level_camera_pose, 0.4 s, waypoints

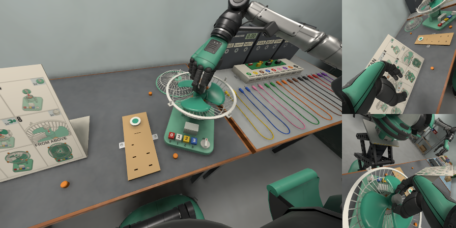R 121 256 332, -1 100 0, -64 0 -76, 28, tips 15 26 124, 24 68 126, 7 68 126, -10 40 66, -22 39 59. L -440 199 16, 0 100 0, -28 0 -96, 39, tips 15 -20 124, 24 -74 125, 6 -74 125, -10 -40 66, -21 -39 59. Base. Camera 444, 4 78 63, 100 -5 0
R530564333499600500436500424028t500500500i500500500m500500500r500500500l500500500 L390550254500600500472500404039t500500500i500500500m500500500r500500500l500500500 B500500500

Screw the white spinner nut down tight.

R530564333500600500429500430004t503531488i498484494m499484493r500500496l501500497 Ll500500499
